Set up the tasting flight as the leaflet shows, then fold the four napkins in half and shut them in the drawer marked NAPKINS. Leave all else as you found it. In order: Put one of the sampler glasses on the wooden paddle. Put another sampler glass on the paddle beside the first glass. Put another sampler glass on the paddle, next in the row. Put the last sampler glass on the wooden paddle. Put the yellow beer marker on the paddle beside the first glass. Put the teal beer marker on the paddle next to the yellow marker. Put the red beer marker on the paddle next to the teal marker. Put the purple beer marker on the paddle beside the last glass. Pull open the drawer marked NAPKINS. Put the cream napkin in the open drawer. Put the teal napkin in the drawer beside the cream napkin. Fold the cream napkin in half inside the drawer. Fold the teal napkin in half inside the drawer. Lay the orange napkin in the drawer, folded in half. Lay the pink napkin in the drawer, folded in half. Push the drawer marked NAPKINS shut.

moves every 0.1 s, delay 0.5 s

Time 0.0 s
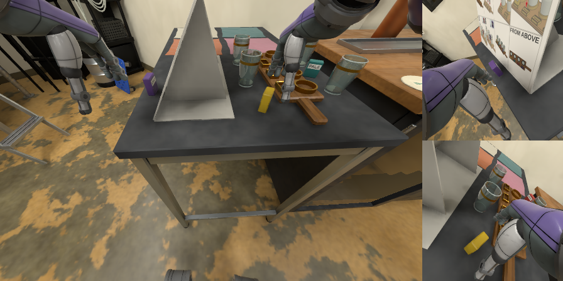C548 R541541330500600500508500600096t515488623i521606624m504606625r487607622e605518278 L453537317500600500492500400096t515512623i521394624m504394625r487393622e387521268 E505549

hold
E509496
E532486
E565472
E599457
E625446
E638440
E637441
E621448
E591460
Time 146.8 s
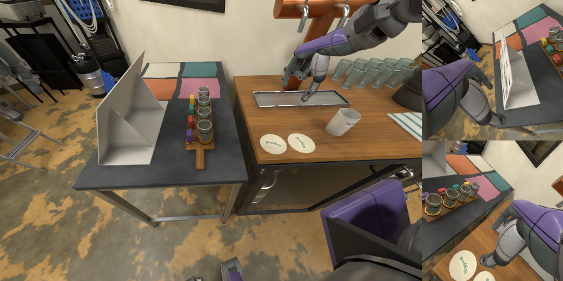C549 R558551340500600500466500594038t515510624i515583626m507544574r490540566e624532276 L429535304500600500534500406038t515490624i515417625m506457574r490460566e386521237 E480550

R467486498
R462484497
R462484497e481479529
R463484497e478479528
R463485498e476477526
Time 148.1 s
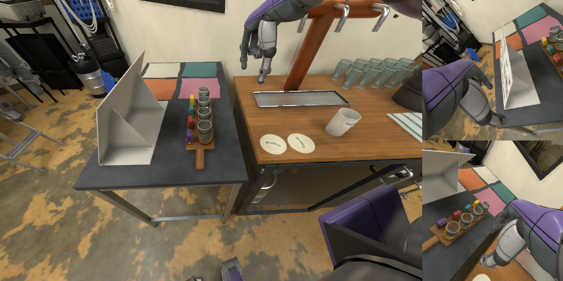C549 R525538337500600500466500594038t515510624i515583626m507544574r490540566e605511300 L429535304500600500534500406038t515490624i515417625m506457574r490460566e386521237 E480550

hold
hold
B500501500
B500503499
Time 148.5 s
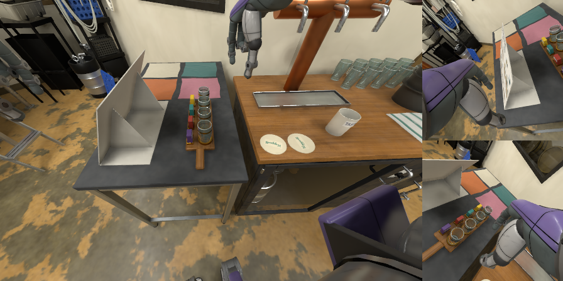C549 R519535337500600500466500594038t515510624i515583626m507544574r490540566e600507303 L429535304500600500534500406038t515490624i515417625m506457574r490460566e386521237 E480550

L500500500 B500505498
B500507497
B500509496
B501512495
B501514494
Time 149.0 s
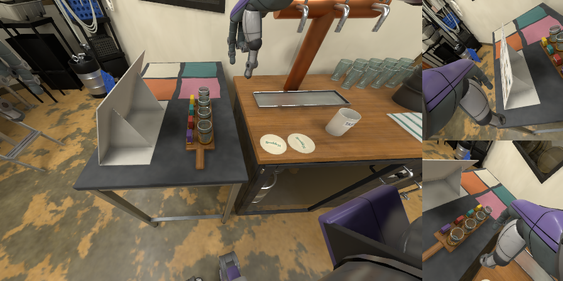C549 R520535337500600500466500594038t515510624i515583626m507544574r490540566e600508303 L429535304500600500534500406038t515490624i515417625m506457574r490460566e386521237 E480550

B500516494
B500517493
B500519492
B500521491
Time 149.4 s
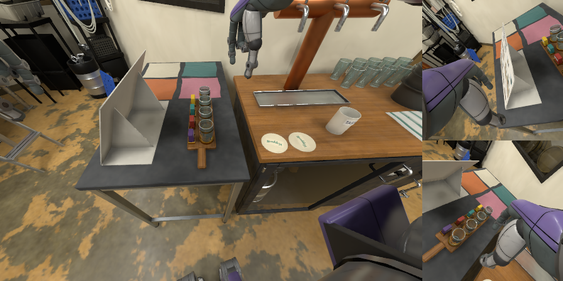C549 R520535337500600500466500594038t515510624i515583626m507544574r490540566e600508303 L429535304500600500534500406038t515490624i515417625m506457574r490460566e386521237 E480550

B500524491
B501525491
B501527490
B501529488
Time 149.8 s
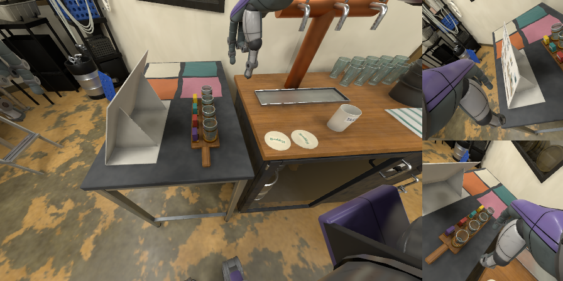C549 R520535337500600500466500594038t515510624i515583626m507544574r490540566e601508304 L429535304500600500534500406038t515490624i515417625m506457574r490460566e387521237 E480550

B501530488
B501532487
B501533487
B501535486
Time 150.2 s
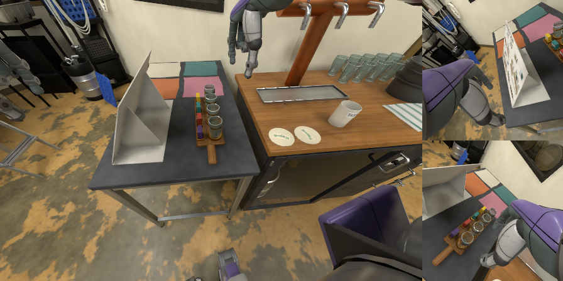C549 R520535337500600500466500594038t515510624i515583626m507544574r490540566e600508303 L429535304500600500534500406038t515490624i515417625m506457574r490460566e386521237 E480550

B500535486
B500536485
B501538485
B501538485
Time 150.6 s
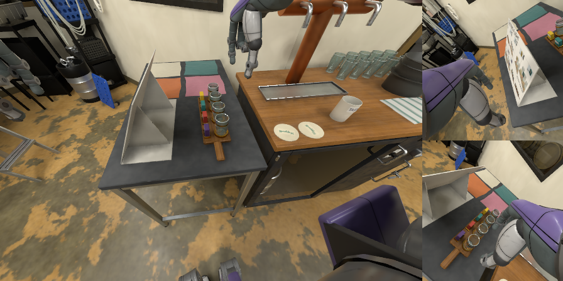C549 R520535337500600500466500594038t515510624i515583626m507544574r490540566e602508304 L429535304500600500534500406038t515490624i515417625m506457574r490460566e388521237 E480550

B501540484
B501541483
B501541484
B501542483
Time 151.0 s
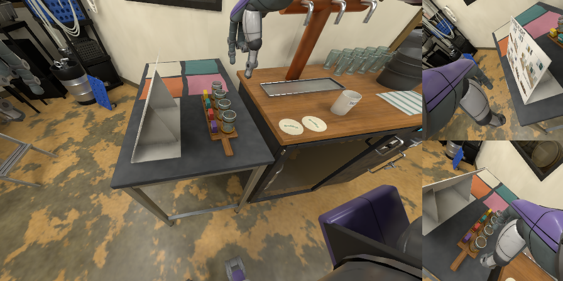C549 R520535337500600500466500594038t515510624i515583626m507544574r490540566e602508304 L429535304500600500534500406038t515490624i515417625m506457574r490460566e388521237 E480550

B501542483
B502542483
B502542483
B501543483
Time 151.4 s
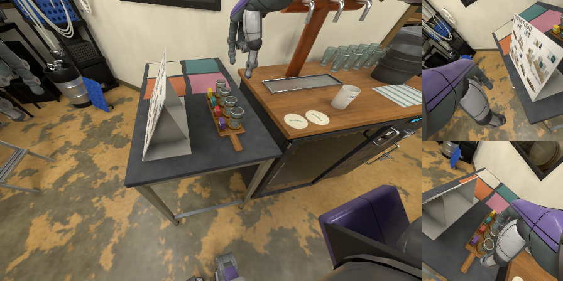C549 R520535337500600500466500594038t515510624i515583626m507544574r490540566e600508303 L429535304500600500534500406038t515490624i515417625m506457574r490460566e386521237 E480550

B501543483
B501542483
B501542483
B501542483
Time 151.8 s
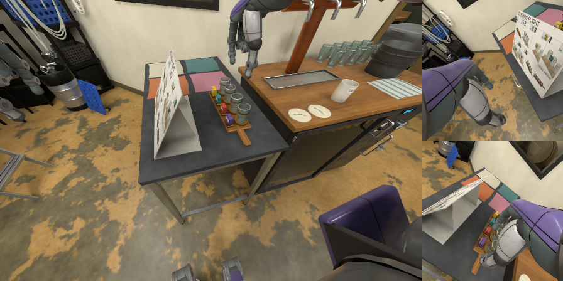C549 R520535337500600500466500594038t515510624i515583626m507544574r490540566e602508304 L429535304500600500534500406038t515490624i515417625m506457574r490460566e388521237 E480550

B501541484
B501540484
B501540484
B501540484
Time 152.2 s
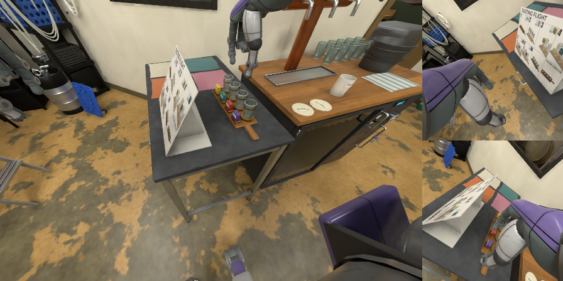C549 R520535337500600500466500594038t515510624i515583626m507544574r490540566e601508303 L429535304500600500534500406038t515490624i515417625m506457574r490460566e386521237 E480550

B501539484
B501538485
B501537485
B501535486
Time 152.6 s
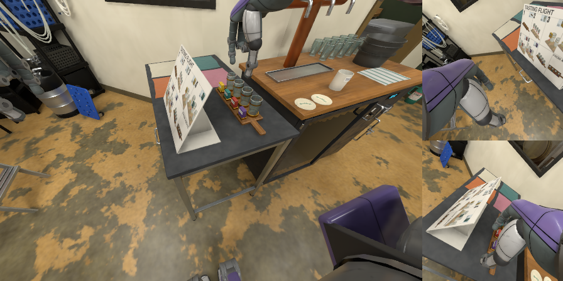C549 R520535337500600500466500594038t515510624i515583626m507544574r490540566e602508304 L429535304500600500534500406038t515490624i515417625m506457574r490460566e388521237 E480550

B501534486
B501533487
B501531488
B500529488
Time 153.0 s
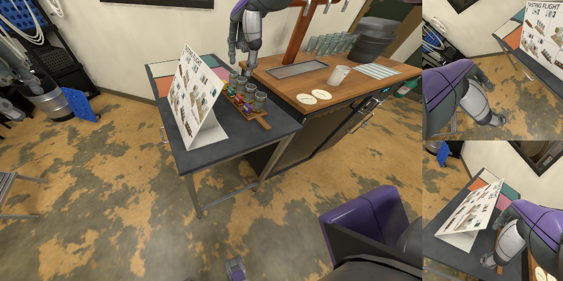C549 R520535337500600500466500594038t515510624i515583626m507544574r490540566e602508304 L429535304500600500534500406038t515490624i515417625m506457574r490460566e388521237 E480550

B500528488
B500527489
B501525490
B501523491
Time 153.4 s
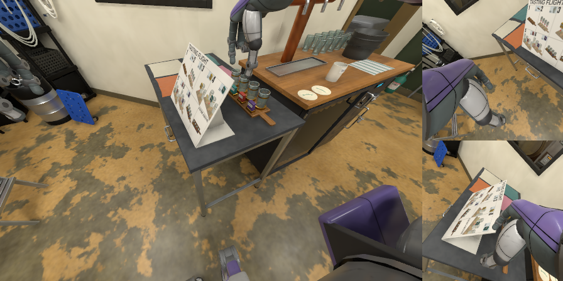C549 R520535337500600500466500594038t515510624i515583626m507544574r490540566e601508303 L429535304500600500534500406038t515490624i515417625m506457574r490460566e386521237 E480550

B501521492
B500519493
B500517493
B500515494
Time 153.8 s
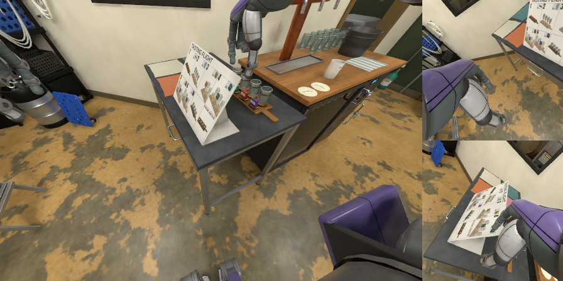C549 R520535337500600500466500594038t515510624i515583626m507544574r490540566e601508304 L429535304500600500534500406038t515490624i515417625m506457574r490460566e387521237 E480550

B500513495
B500511496
B500509496
B500507497
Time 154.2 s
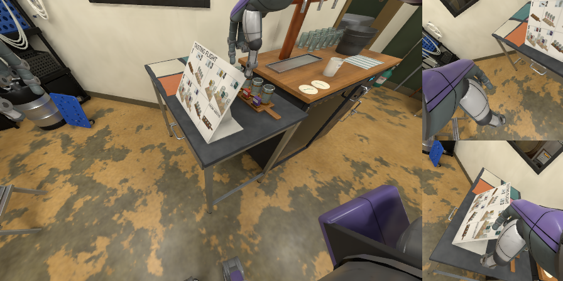C549 R520535337500600500466500594038t515510624i515583626m507544574r490540566e601508303 L429535304500600500534500406038t515490624i515417625m506457574r490460566e387521237 E480550

B500505498
hold
hold
B501502498
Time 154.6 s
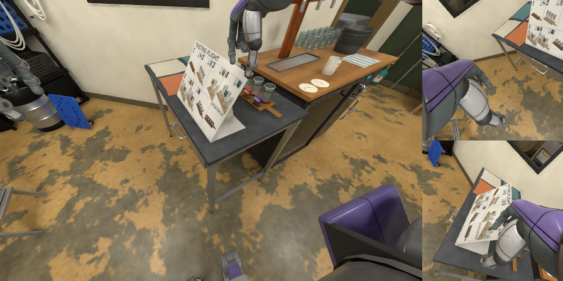C549 R520535337500600500466500594038t515510624i515583626m507544574r490540566e601508303 L429535304500600500534500406038t515490624i515417625m506457574r490460566e387521237 E480550

B501506495
B501509492
B501511490
B501514487
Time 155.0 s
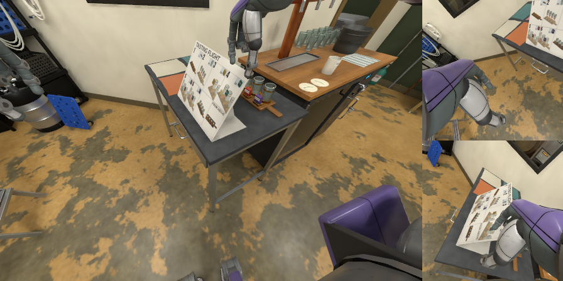C549 R520535337500600500466500594038t515510624i515583626m507544574r490540566e601508303 L429535304500600500534500406038t515490624i515417625m506457574r490460566e386521237 E480550

B501517484
B502519482
B502522480
B502524478
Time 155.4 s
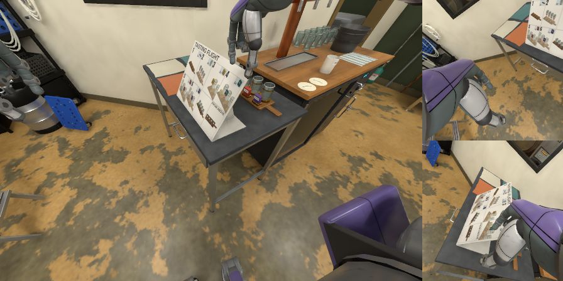C549 R520535337500600500466500594038t515510624i515583626m507544574r490540566e601508303 L429535304500600500534500406038t515490624i515417625m506457574r490460566e387521237 E480550

B502527475
B503528474
B504531472
B504532470
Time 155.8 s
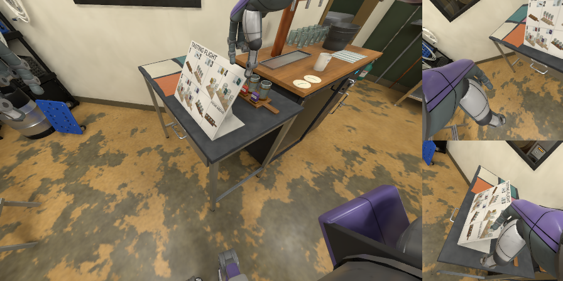C549 R520535337500600500466500594038t515510624i515583626m507544574r490540566e601508304 L429535304500600500534500406038t515490624i515417625m506457574r490460566e387521237 E480550

B504534468
B504536467
B504538466
B504539464
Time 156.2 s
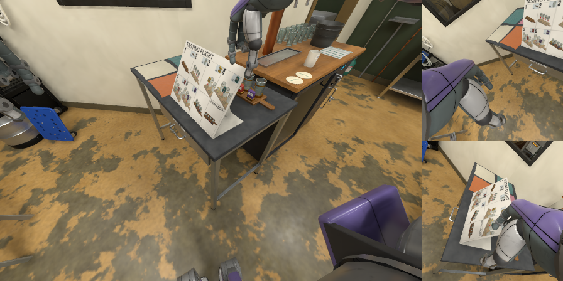C549 R520535337500600500466500594038t515510624i515583626m507544574r490540566e600508303 L429535304500600500534500406038t515490624i515417625m506457574r490460566e386521237 E480550

B504540463
B504540462
B504540463
B505541462
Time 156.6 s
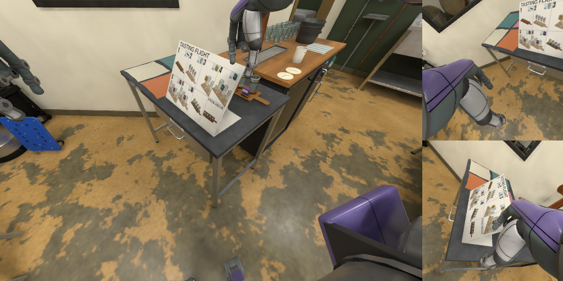C549 R520535337500600500466500594038t515510624i515583626m507544574r490540566e600508303 L429535304500600500534500406038t515490624i515417625m506457574r490460566e386521237 E480550

B505541462
B505542461
B505542461
B504541463
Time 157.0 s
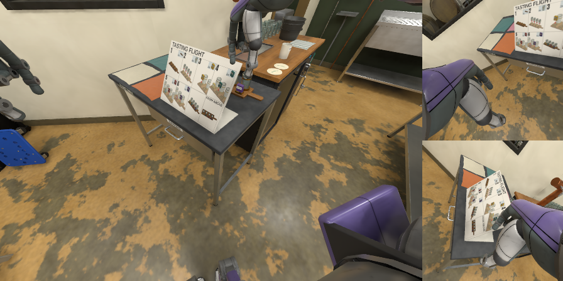C549 R520535337500600500466500594038t515510624i515583626m507544574r490540566e602508305 L429535304500600500534500406038t515490624i515417625m506457574r490460566e388521236 E480550

B504541463
B504540463
B505538464
B505538465
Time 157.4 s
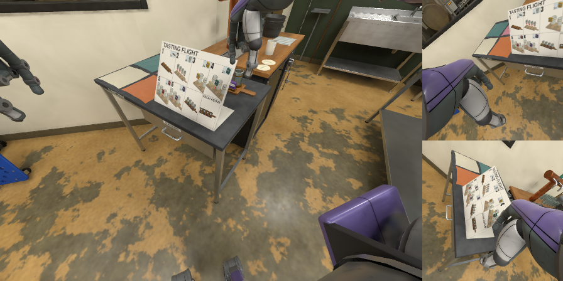C549 R520535337500600500466500594038t515510624i515583626m507544574r490540566e601508303 L429535304500600500534500406038t515490624i515417625m506457574r490460566e386521237 E480550

B504536466
B503535467
B503533470
B503531472
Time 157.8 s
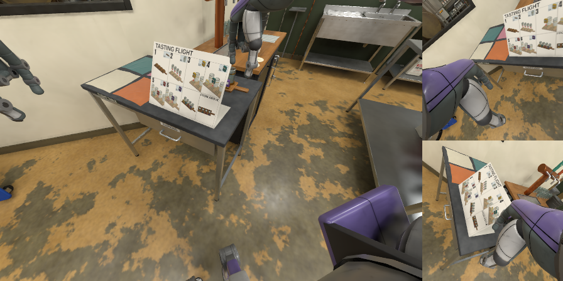C549 R520535337500600500466500594038t515510624i515583626m507544574r490540566e602508305 L429535304500600500534500406038t515490624i515417625m506457574r490460566e388521236 E480550

B503530473
B503528474
B503525477
B502522479
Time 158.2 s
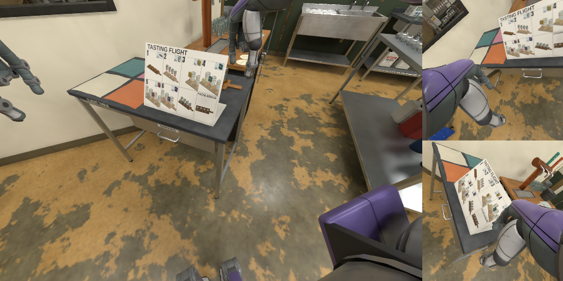C549 R520535337500600500466500594038t515510624i515583626m507544574r490540566e602508305 L429535304500600500534500406038t515490624i515417625m506457574r490460566e388521236 E480550

B502520482
B502518484
B501514487
B501512489
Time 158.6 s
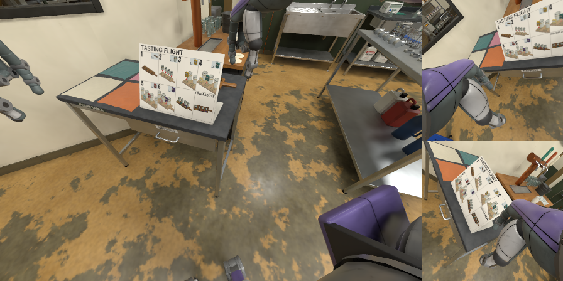C549 R520535337500600500466500594038t515510624i515583626m507544574r490540566e601508303 L429535304500600500534500406038t515490624i515417625m506457574r490460566e386521237 E480550

B501509491
B501506494
B500503497
B500502499
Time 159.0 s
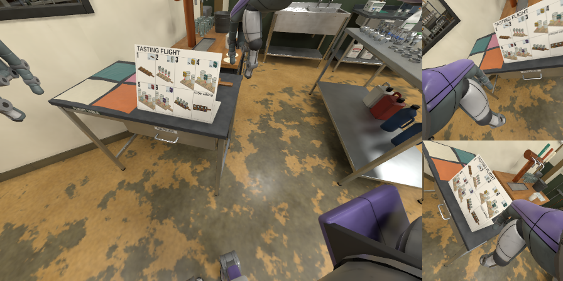C549 R520535337500600500466500594038t515510624i515583626m507544574r490540566e601508304 L429535304500600500534500406038t515490624i515417625m506457574r490460566e387521237 E480550

B500503498
B501505496
B502508494
B503511493
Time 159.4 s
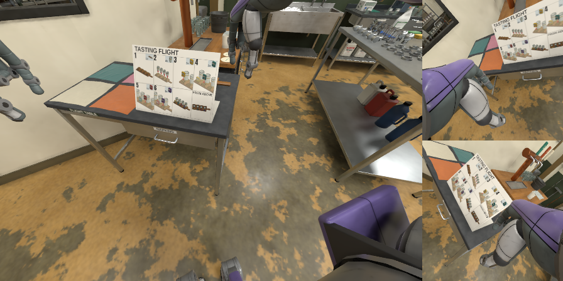C549 R520535337500600500466500594038t515510624i515583626m507544574r490540566e601508303 L429535304500600500534500406038t515490624i515417625m506457574r490460566e387521237 E480550

B503514491
B503516489
B504519487
B504521486
